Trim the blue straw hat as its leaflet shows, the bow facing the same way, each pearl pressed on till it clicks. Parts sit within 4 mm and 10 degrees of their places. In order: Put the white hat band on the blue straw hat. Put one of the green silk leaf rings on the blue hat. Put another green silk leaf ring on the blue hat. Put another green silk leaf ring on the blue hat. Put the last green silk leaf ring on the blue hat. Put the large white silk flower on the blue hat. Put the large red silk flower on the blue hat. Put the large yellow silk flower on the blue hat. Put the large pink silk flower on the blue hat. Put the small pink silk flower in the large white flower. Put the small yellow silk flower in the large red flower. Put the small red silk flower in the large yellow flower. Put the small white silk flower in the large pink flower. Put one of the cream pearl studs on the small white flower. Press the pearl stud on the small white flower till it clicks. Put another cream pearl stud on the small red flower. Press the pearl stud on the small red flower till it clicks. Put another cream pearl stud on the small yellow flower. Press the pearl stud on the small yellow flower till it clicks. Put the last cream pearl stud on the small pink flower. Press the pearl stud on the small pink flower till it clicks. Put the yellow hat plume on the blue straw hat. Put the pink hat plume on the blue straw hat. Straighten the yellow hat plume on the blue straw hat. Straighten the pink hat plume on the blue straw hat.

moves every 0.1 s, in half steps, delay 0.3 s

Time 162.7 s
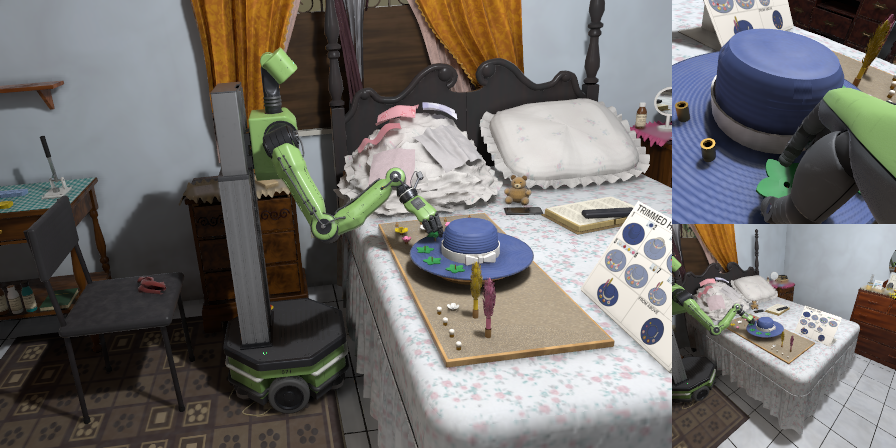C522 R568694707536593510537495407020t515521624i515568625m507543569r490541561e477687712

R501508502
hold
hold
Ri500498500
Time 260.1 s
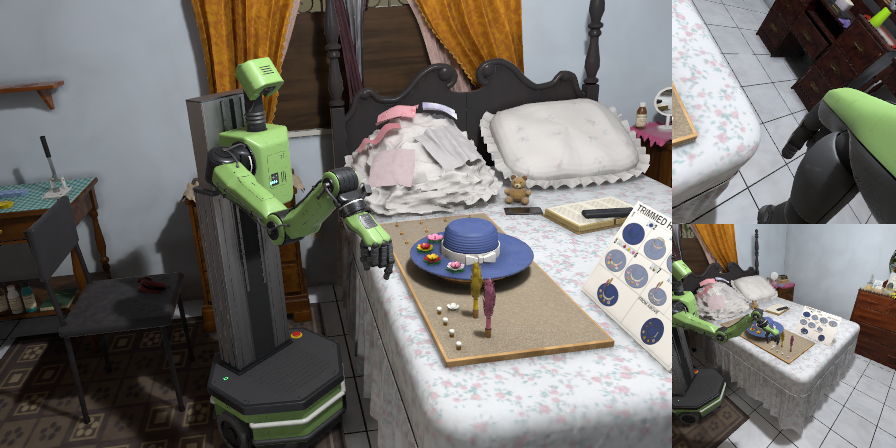C522 R518656568497600497566500425033t515514624i515579626m507543574r490540566e458650627

B505501585
R500502502 B505501582
B505501580
B504501576
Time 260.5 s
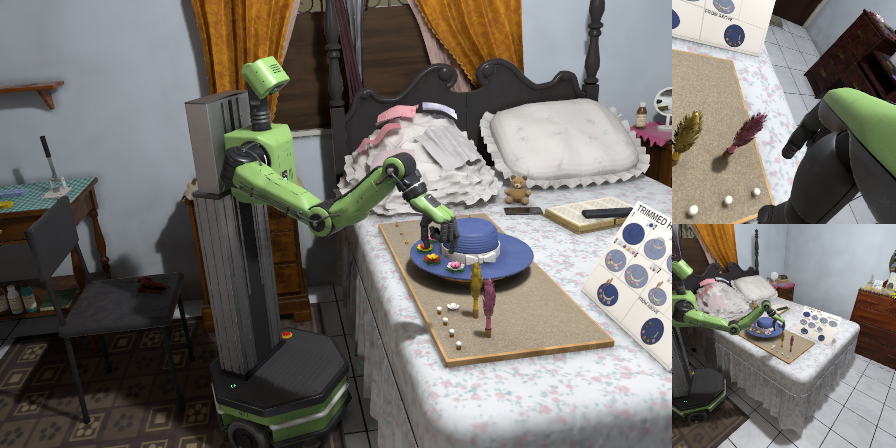C522 R558656597497600497583500444033t515514624i515579626m507543574r490540566e485650639

R500502500 B504501572
B504501567
B504501562
R500502500 B503501557
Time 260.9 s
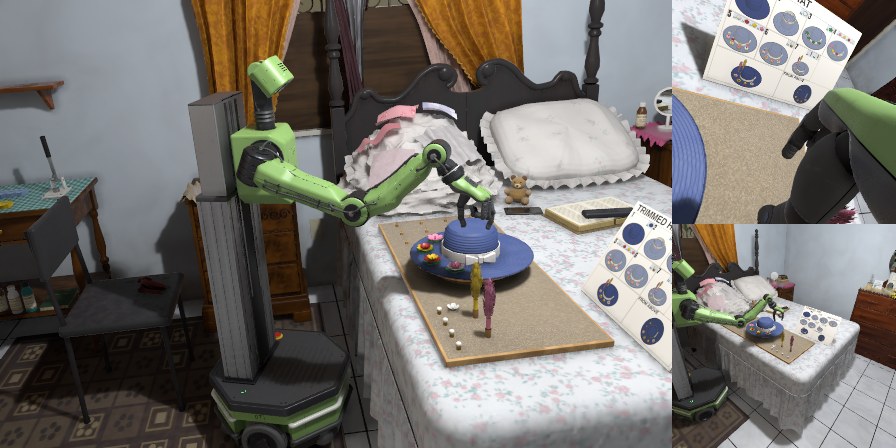C522 R586656631498600496594500465033t515514624i515579626m507543574r490540566e506650656

B503501552
B502501546
R500502500 B502501539
R499502498 B501501532
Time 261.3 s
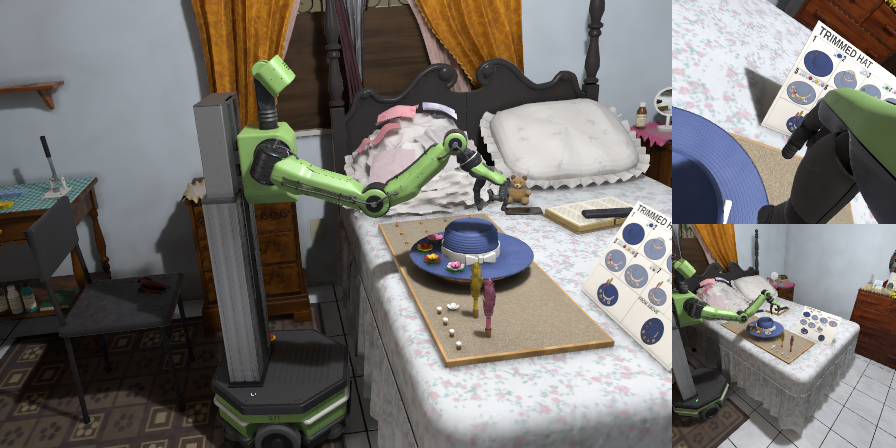C522 R603656662499600496598500482033t515514624i515579626m507543574r490540566e519650672

B501501525
B501501519
B501501512
R500502498
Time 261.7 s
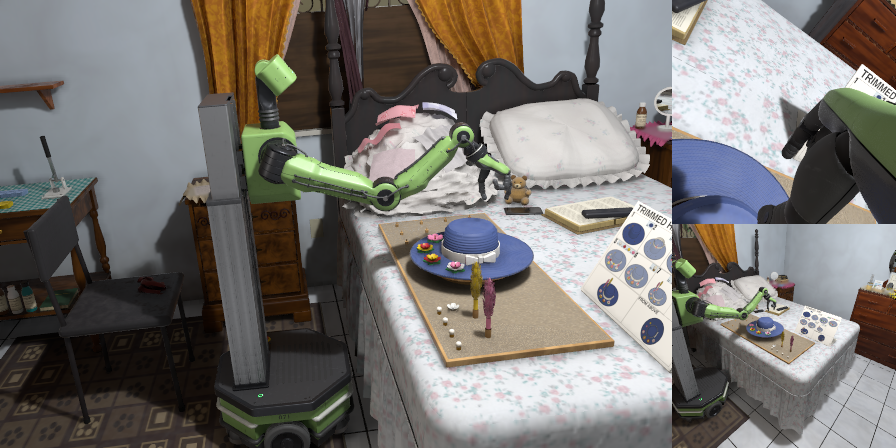C522 R610656683500600496600500493033t515514624i515579626m507543574r490540566e526650683

hold
hold
hold
hold
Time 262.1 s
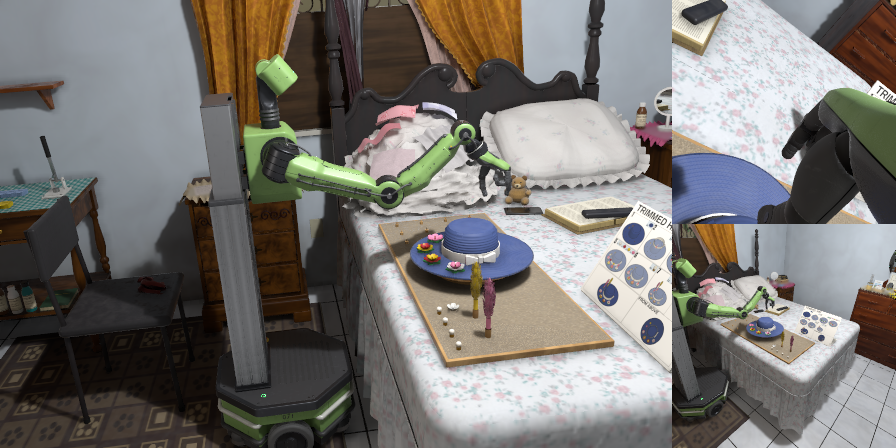C522 R612656690500600495600500497033t515514624i515579626m507543574r490540566e528650687

R486488489500504500500 B500500500
R470480472500508500500
R449496453500516500500
R434524441500522500500
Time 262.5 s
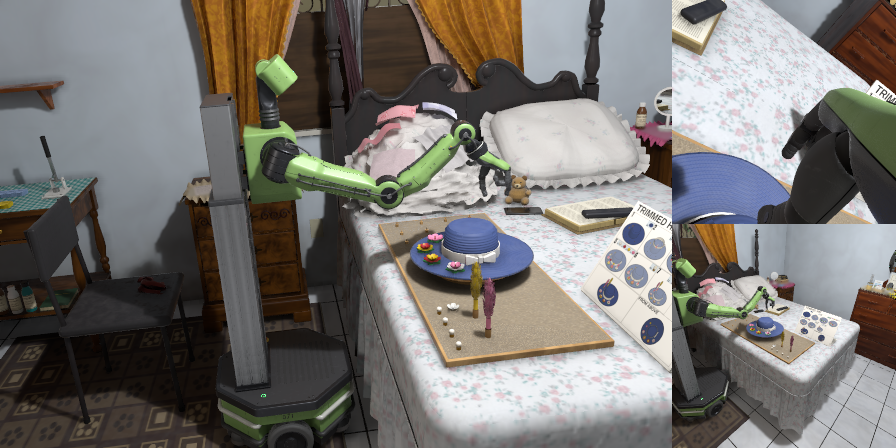C522 R612656689500600496600500497033t515514624i515579626m507543574r490540566e528650687

R427544434500528500500
R428552432500530502500
R430556432501534502500
R434558431500536502500
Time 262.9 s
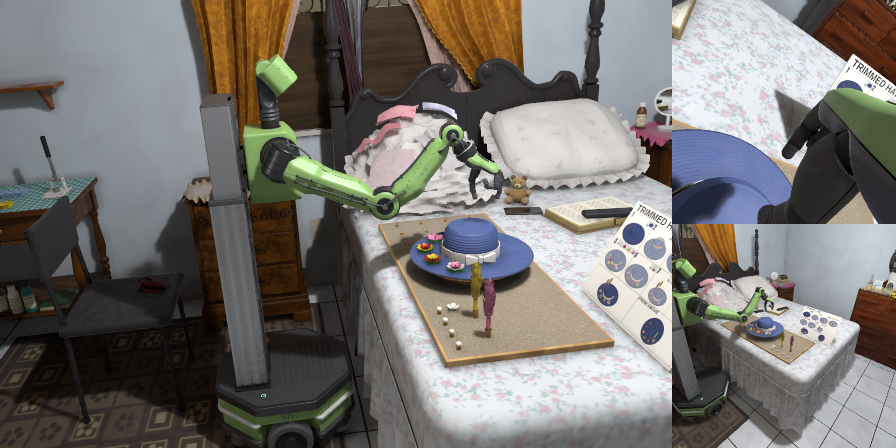C522 R601656680500600495599499484033t515514624i515579626m507543574r490540566e525657681

R439558428500536502500
R445556428500536502500
R453552429500536500500
R458550433500536500500
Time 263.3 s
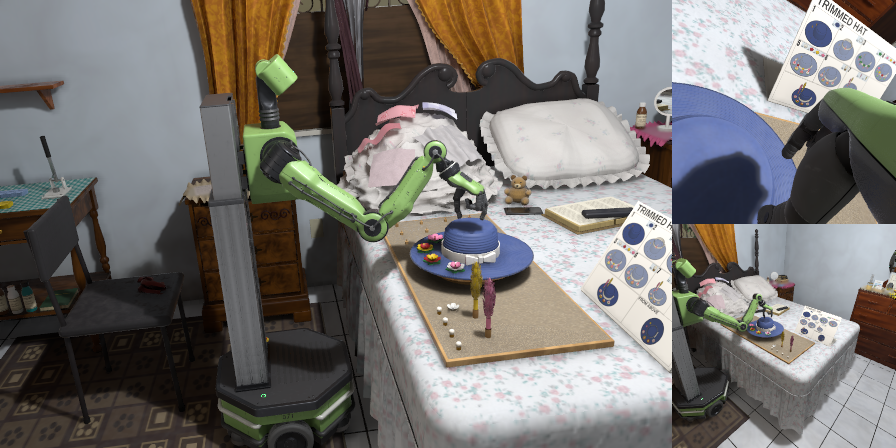C522 R587667667499600496592500462033t515514624i515579626m507543574r490540566e515670670

R465548432500538502500
R469546431500538502500
R473544430500536502500
R475544431500536500500
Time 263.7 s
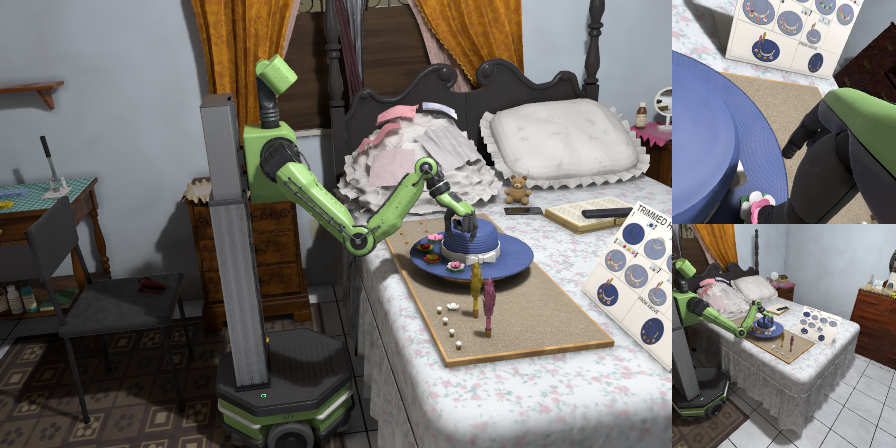C522 R577677653498600496579499439033t515514624i515579626m507543574r490540566e505677659

R477544431500536500500
R479544431500536500500
R481544432500536500500
R479548431500536500500
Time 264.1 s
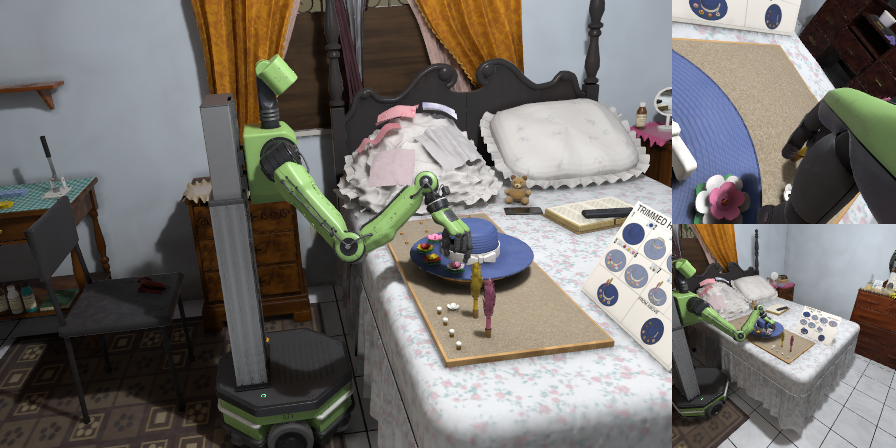C522 R572686639497600498561500421033t515514624i515579626m507543574r490540566e498678650

R480548436500534500500
R483548443500530500500
R487546460500520500500
R491544477
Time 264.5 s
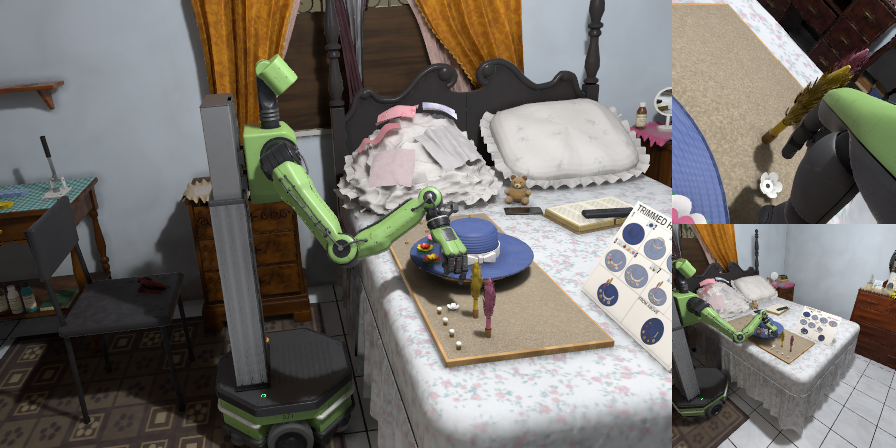C522 R568695625496600499539500408033t515514624i515579626m507543574r490540566e493678643

R496528491498502500500
hold
R500502500
R500502500500500500500
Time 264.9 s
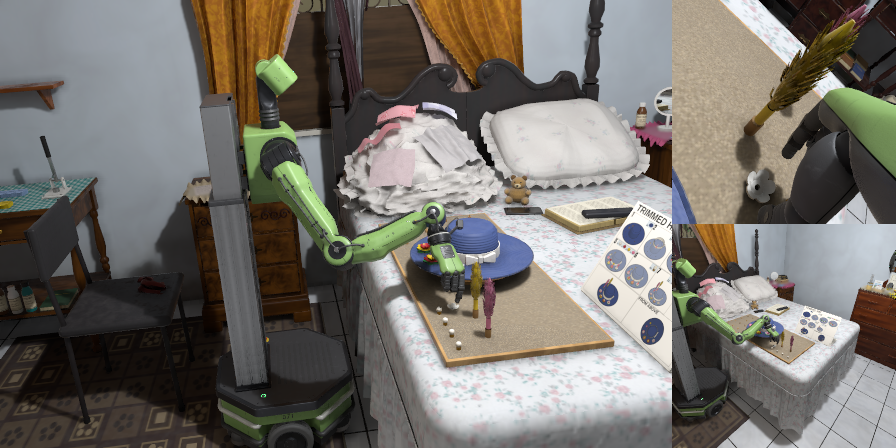C522 R565704618495600499527500404033t515514624i515579626m507543574r490540566e490678641

R502506500
R504520499500496500500
R506536499500494500500
R504542499500492500500
R504536501500494500500
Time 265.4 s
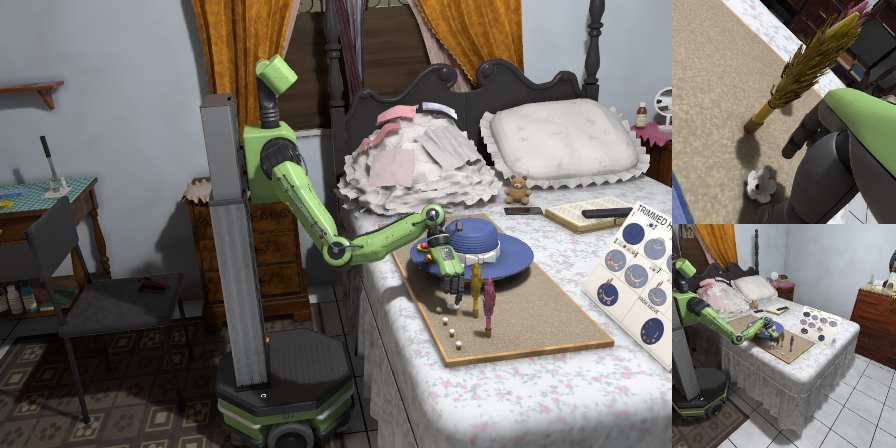C522 R565704618496600499527500404033t515514624i515579626m507543574r490540566e489679641

R501522502
hold
hold
hold
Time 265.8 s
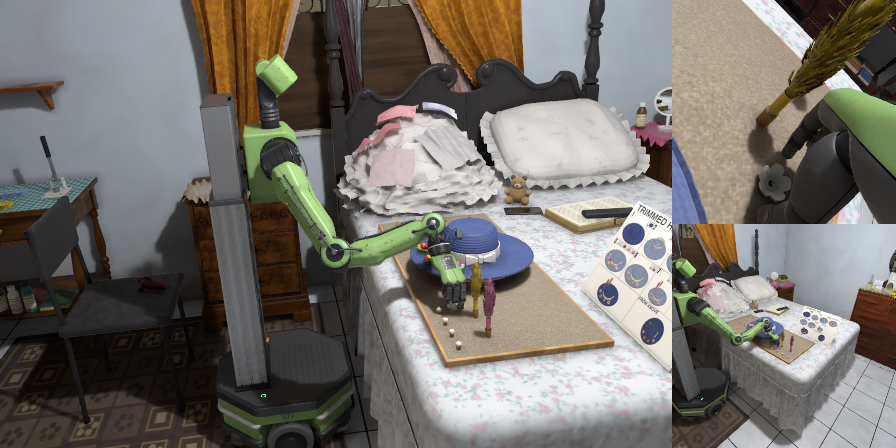C522 R566711617495600499531500405033t515514624i515579626m507543574r490540566e487680642

hold
R502502500
R502504500500498500500
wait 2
Rt500505501i500495500
Rt500513501i500487500
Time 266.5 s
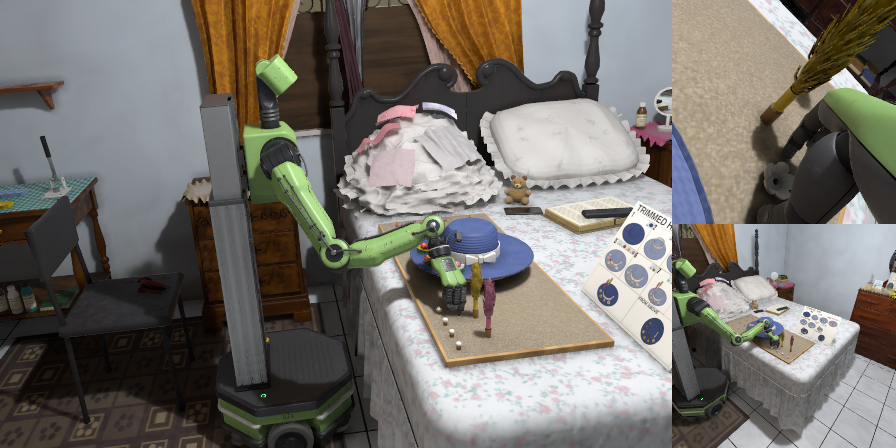C522 R566712617496600499532500405033t515514624i515579626m507543574r490540566e487681642

hold
Rt500512500i501485500
Rt500511499i501491499
Rt500501499i501494498
Rt500504498i501491497m500500498r500500499
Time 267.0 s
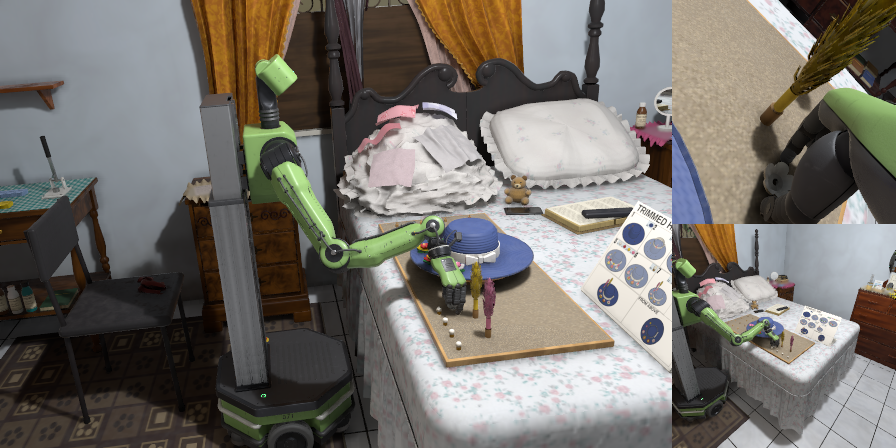C522 R566712617496600498533500405019t515523625i514571626m507543574r490540566e487681642

Rt501504498m500500497r500500497
Rt501507499
Rt501507499i501494499m500500497r500500497
hold
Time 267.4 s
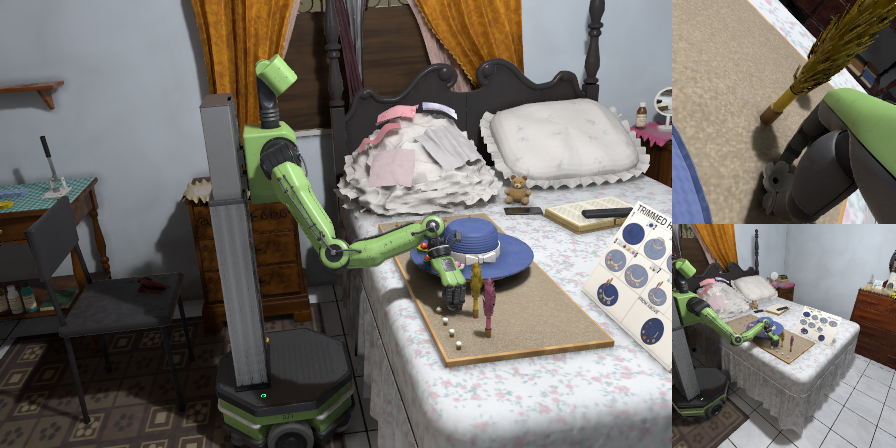C522 R566712617496600498533500405015t515525625i515567625m507543574r490540566e487681642

Rt501506499m500500497r500500497
hold
R502502500t501507499m500500497r500501498
R502496500500502500500
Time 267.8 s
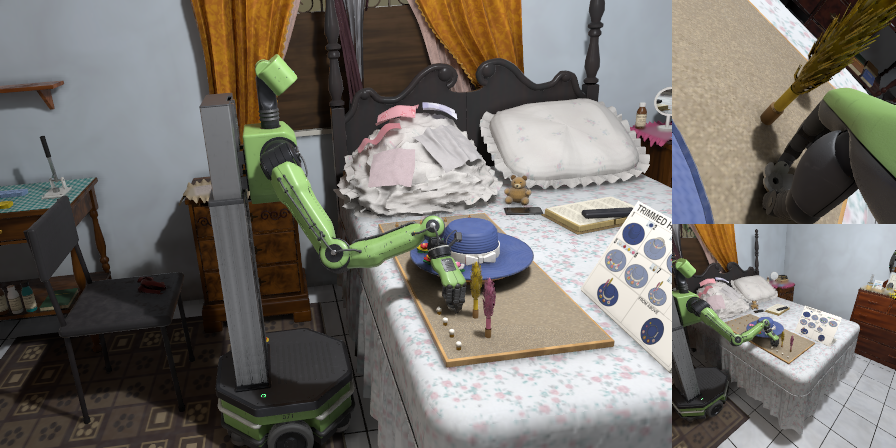C522 R566712617496600499533500405014t515526624i515566625m507544570r490540562e487681642

R501484504
R498462516500500500500
R497444530500496502500
R501432548500484502500
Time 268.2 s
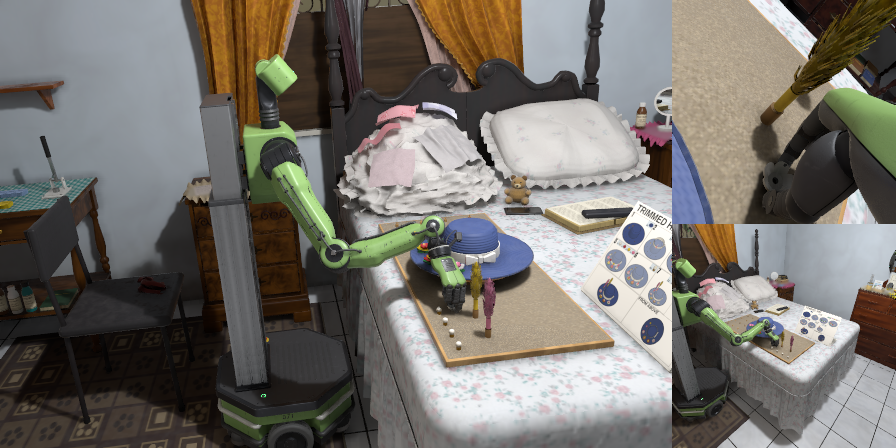C522 R566712617495600499532500405013t515526625i515566625m507544567r490541559e487681642

R510430562498472500500
R520436564499466498500
R527444560499466498500
R527454560499466498500
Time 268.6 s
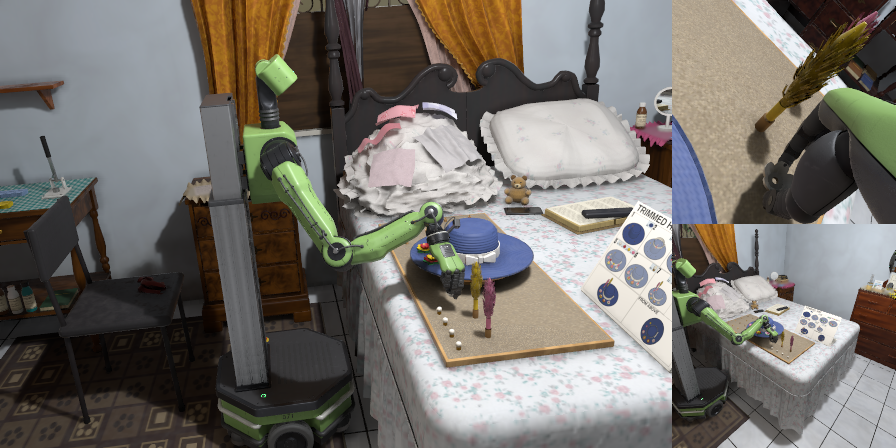C522 R566701623495600498536500407013t515527625i515566625m507544567r490541559e489679642

R519466566499464498500
R508480572497464497500
R495490575497464497500
R480498577497464497500
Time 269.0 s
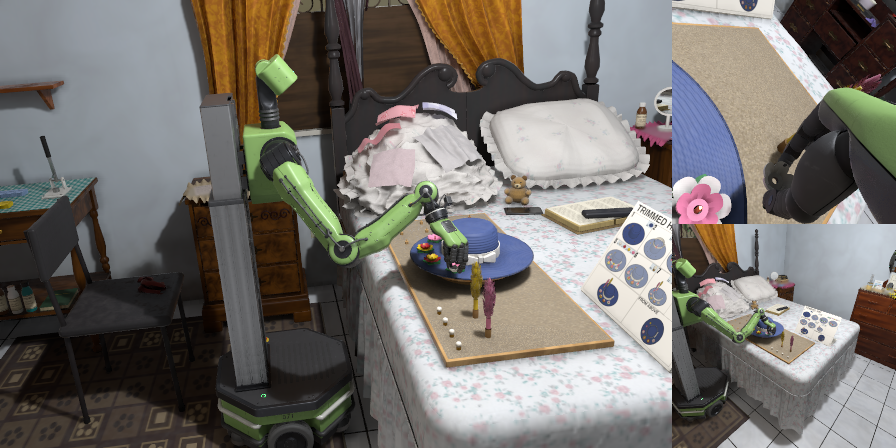C522 R571689635498600496557498418013t516527625i515566625m507544567r490541559e494679646

R469502579497466497500
R459504579495466497500
R451502577495464495500
R449502578497464495500
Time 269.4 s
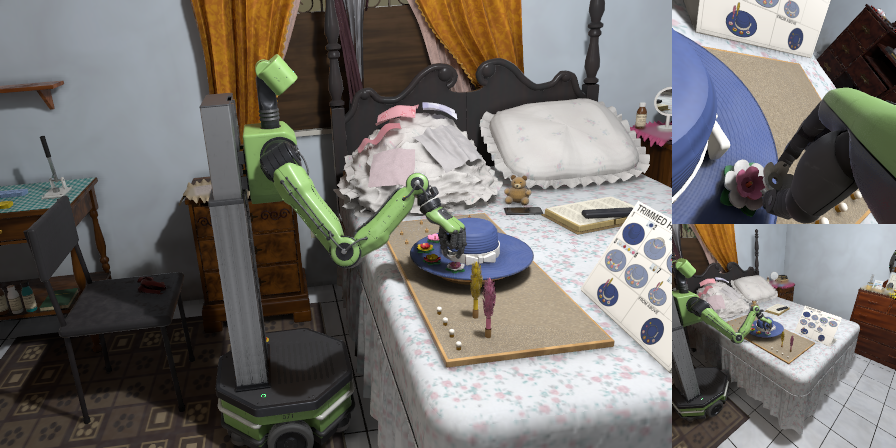C522 R570686649501600493576495435013t516527625i515566625m507544567r490541559e493684652

R451502579499466496500
R458504581500466498500
R466504582500464500500
R482502586502464500500
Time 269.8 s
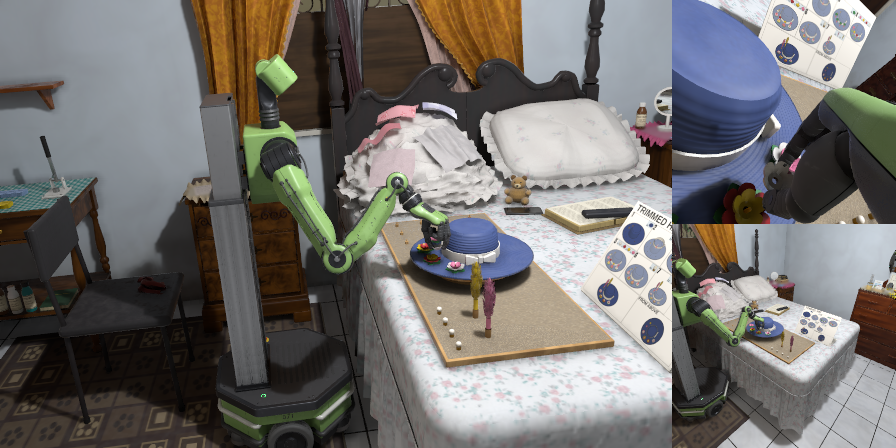C522 R561686665507599490590490457012t516527625i515566625m507544567r490541559e486691658

R496502587503464503500
R514504588503466505500
R529508585502466509500
R543512580502468511500
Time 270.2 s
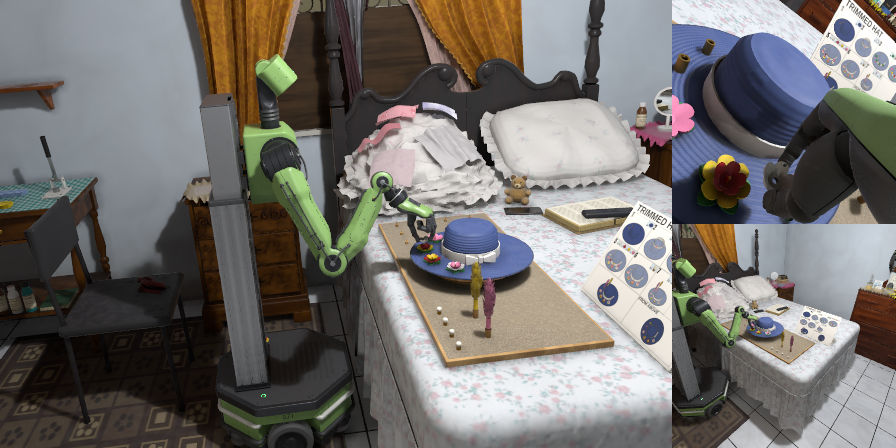C522 R554686681510599492597489480012t516527625i515566625m507544567r490541559e483697669

R551516572499470512500
R547520554498476510500
R536520539498484508500
R520514521499492504500
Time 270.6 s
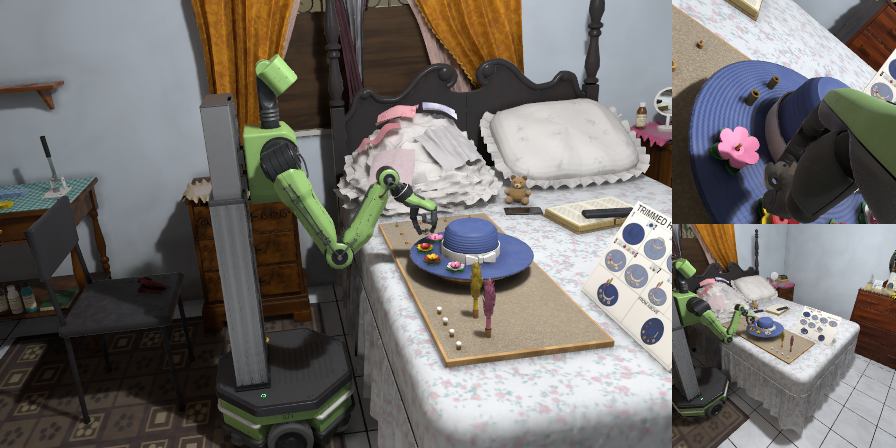C522 R560687698506600496600494504012t516527625i515566625m507544567r490541559e488697686

hold
hold
hold
hold
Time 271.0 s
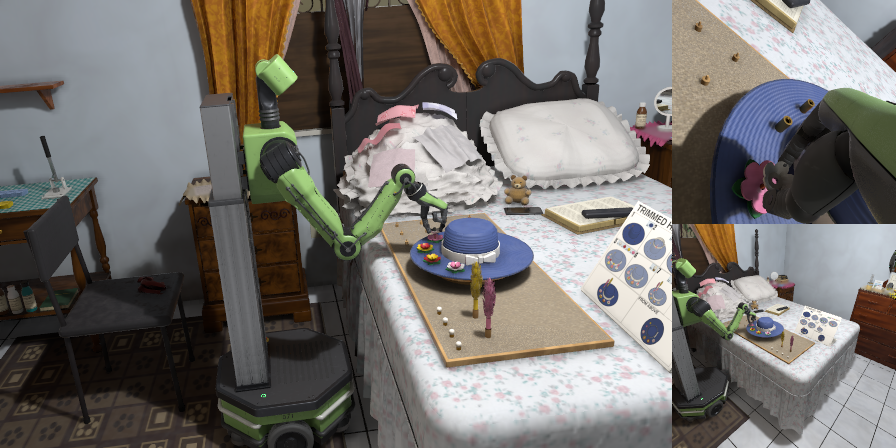C522 R567690706500600495599500517012t516527625i515566625m507544567r490541559e493694694

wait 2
R498502500
hold
R500502500500500500500
hold
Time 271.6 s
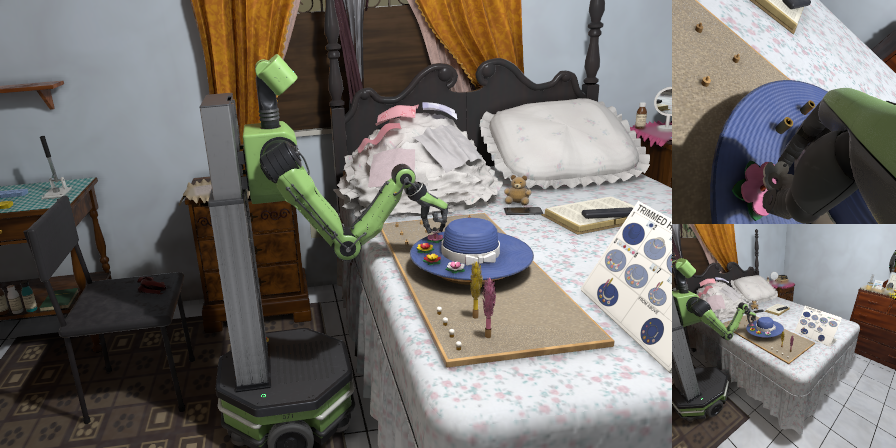C522 R567690706501600495599500517012t516527625i515566625m507544567r490541559e493694694

hold
R500508500
R500514500
hold
R500506500
hold
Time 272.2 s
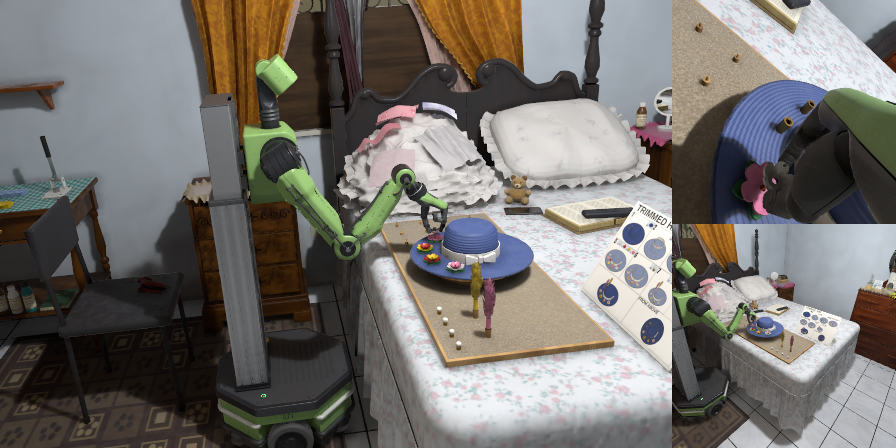C522 R567690706501600495599500517012t516527625i515566625m507544567r490541559e493694694

hold
R500510502
R500518502
R500516502
R500508500
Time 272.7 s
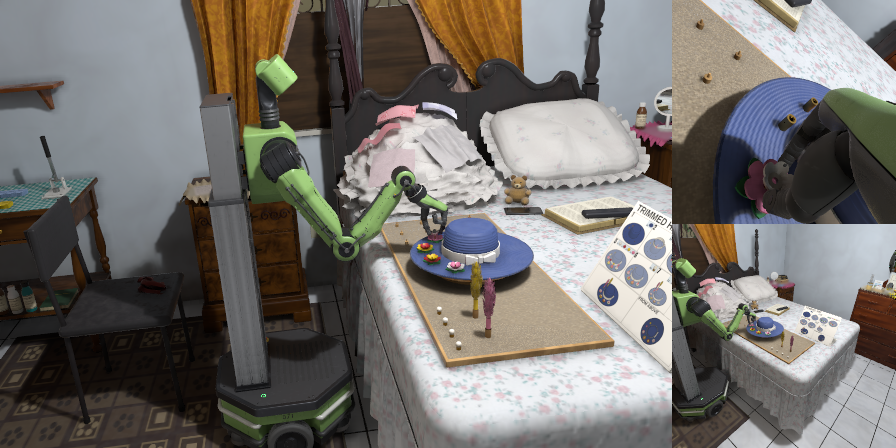C522 R567692706501600495599500517012t516527625i515566625m507544567r490541559e492695694

hold
hold
Rt500503499i500497499
Rt499500500i500499500
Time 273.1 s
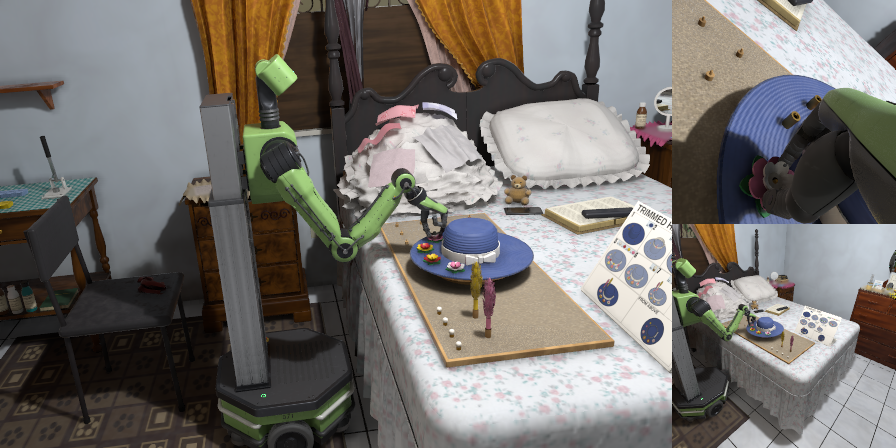C522 R567694706501600496599500517012t516527625i515565625m507544567r490541559e491695694

Rt500498500i500502500
Rt500497500i500504500
Rt500496500i500504500
hold
Rt500497500i500503500
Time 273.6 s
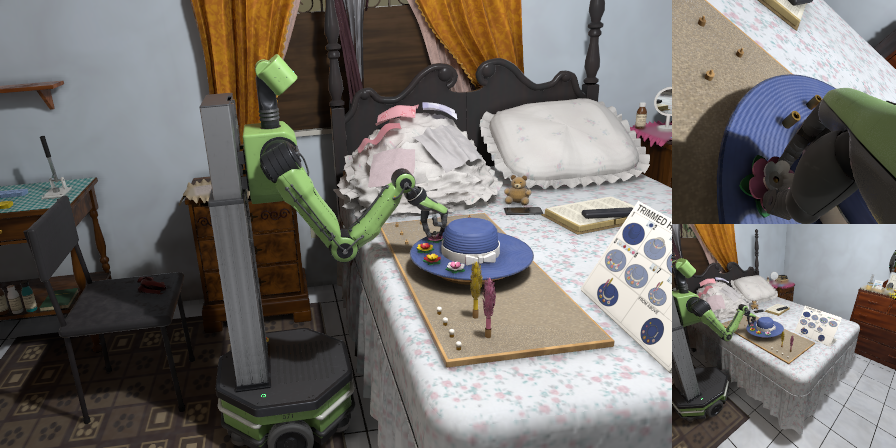C522 R567694706501600496599500517013t515527625i515566625m507544567r490541559e491695694

hold
R498490500
R497466497500500498500
R480450481498504491500m500500502r500500502
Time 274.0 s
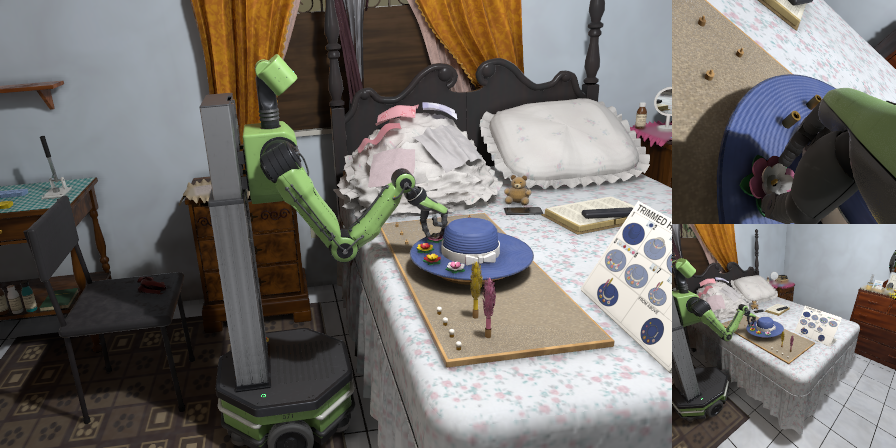C522 R567694706501600496599500517018t515523624i515569625m507544567r490541559e491695694

R453450456496510481500t500501500m500500505r500499504
R436468430493516478500m499500506r500499505
R440484414488520481500m499500505r500499504
R457498404486524489500
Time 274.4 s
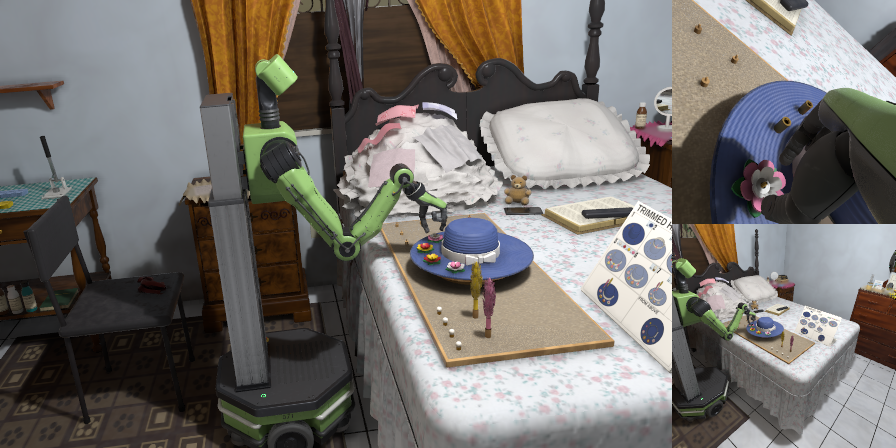C522 R566688705503600495599498516020t515522624i515571625m507543567r490541560e493694693

R473506397485528494500i500499500m500500502r500500502
R488512394485532501500
R502516394486534505500
R512518398490536508500
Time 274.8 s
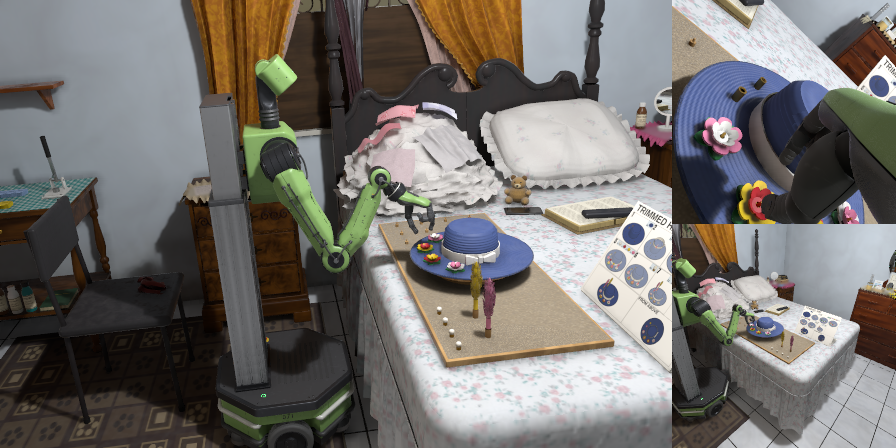C522 R554683689515598487599485504019t515523624i515571625m506543573r490540565e483698677

R515520401492536506500
R514520405494536507500
R513522409496536507500
R514524413498536508500
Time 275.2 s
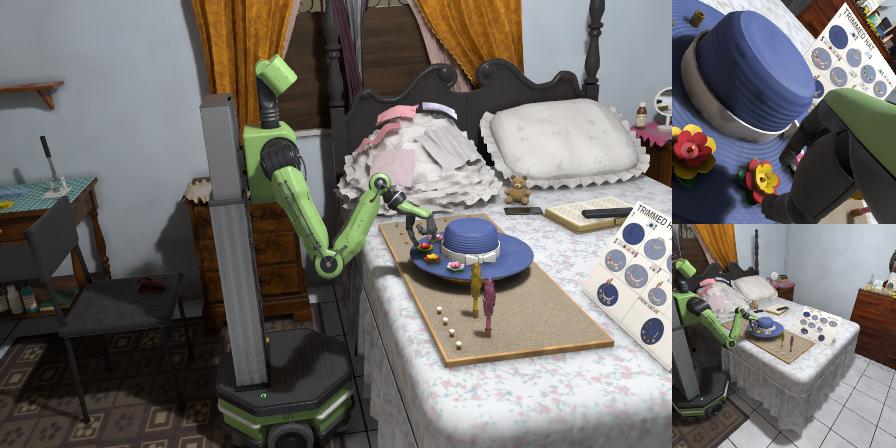C522 R553685667508597475597487482019t515523624i515571625m506543574r490540566e480694657

R512526414498536508500
R509526416498536508500
R507528417500536508500
R505528419500536508500
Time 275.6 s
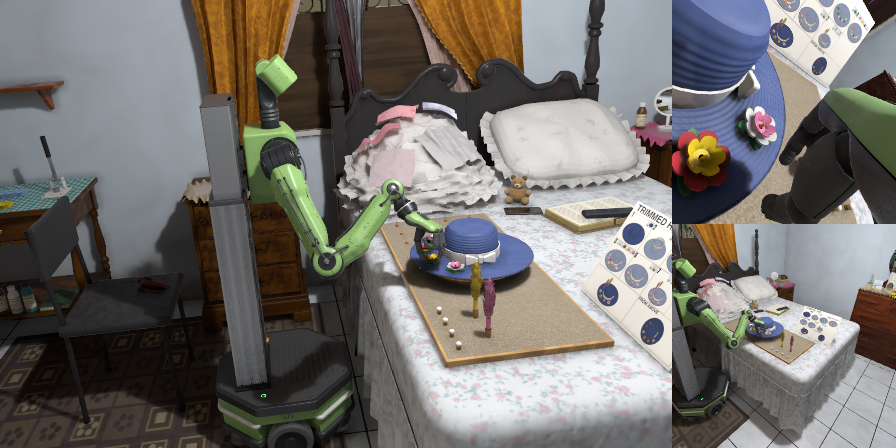C522 R556690648496596472590491458019t515523624i515570625m506543574r490540566e480688646

R502528420501536506500
R500530422501536506500
R497530423501536506500
R497538436501528504500
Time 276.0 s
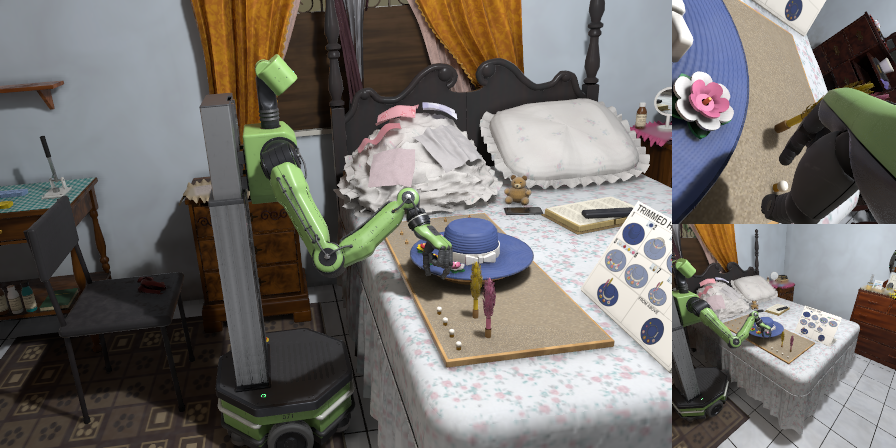C522 R557695632484595475577496436019t515523624i515570625m506543574r490540566e482683640

R496552456500514502500
R495560476
R496550491498494500500
R500534500
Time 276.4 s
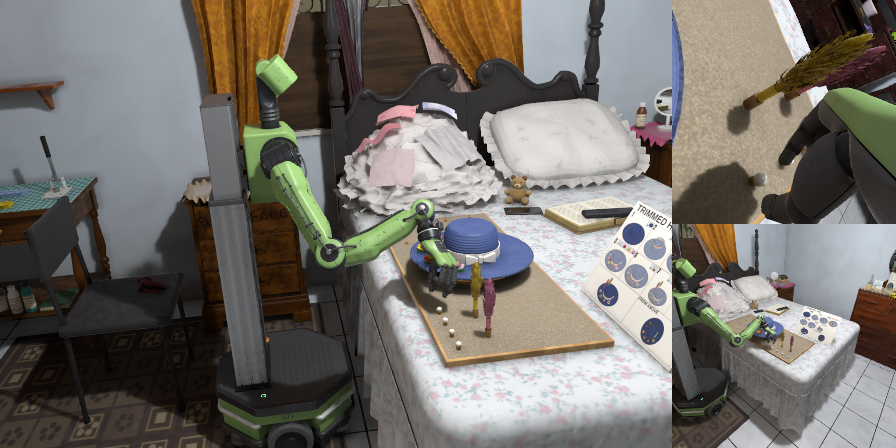C522 R556701617474595481559500419019t515523624i515570625m506543574r490540566e484679637

R501516502500496500500
R501506502
hold
hold
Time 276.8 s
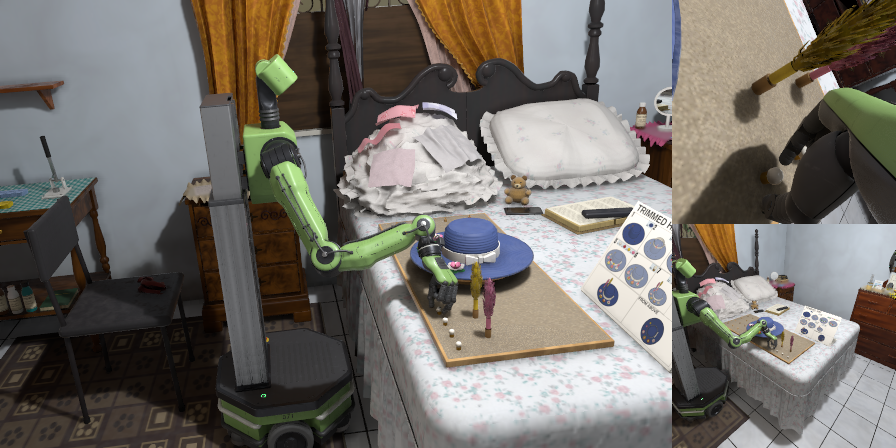C522 R555711613474595481560500420019t515523624i515570625m506543574r490540566e480681637

R506502501500498500500t500505500i500496500
R508502500500496500500
R508500500t500505500
Rt500501500i499500500
Rt500505499i500496499m500500499r500500498
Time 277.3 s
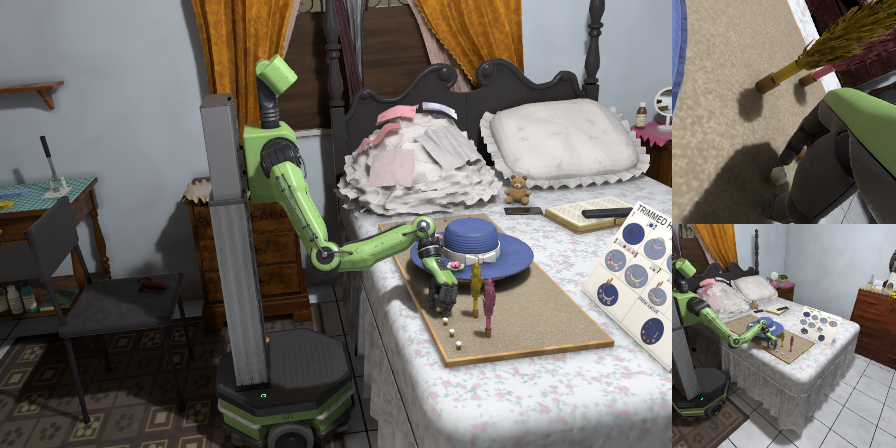C522 R556711614474595481561500420018t515524624i515570625m506543574r490540566e480681637

Rt500501500i500498500m500501500r499500500
Rt500502500r500500499
Rr500500501
Rt500504500i500497500m500500501
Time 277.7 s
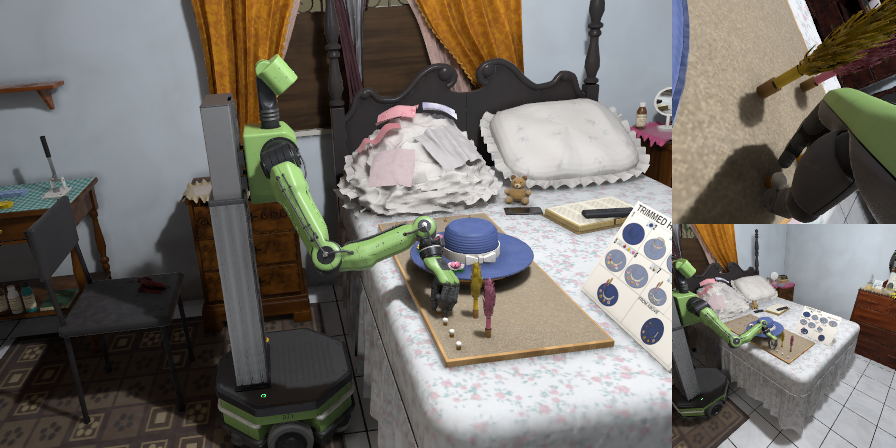C522 R556711613474595480562500421011t515529624i515567625m506543574r490540566e481681637

Ri500496500
Rt500504500
Rt499499500i500496500
Ri500496500
